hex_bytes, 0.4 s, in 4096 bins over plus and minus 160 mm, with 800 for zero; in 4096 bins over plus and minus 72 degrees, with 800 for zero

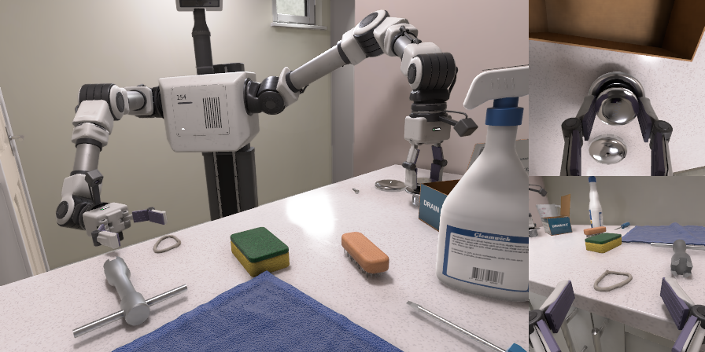R -243 237 549, 86 -1 -52, -52 0 -86, 96. L 326 205 650, 0 100 0, -98 0 -22, 48. Camera 262, -2 26 97, 100 6 0

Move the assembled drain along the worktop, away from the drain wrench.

8008007FF8008008000007FE80480A8008008004A2
